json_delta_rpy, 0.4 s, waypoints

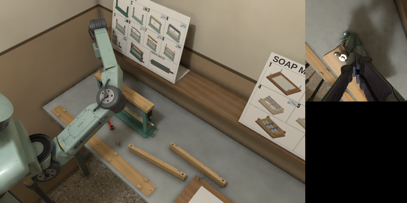R 666 340 1040, 0 1 -100, 97 -25 0, 0. Base. Camera 340 -640 1911, 34 57 -75, 84 -54 -2

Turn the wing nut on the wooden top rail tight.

{"arm": {"position": {"x": -37.8, "y": -23.6, "z": 0.4}, "rotation": {"roll": -0.4, "pitch": 0.0, "yaw": 0.3}}, "base": {"forward": -0.1, "left": 0.0, "turn_left": 0.0}}
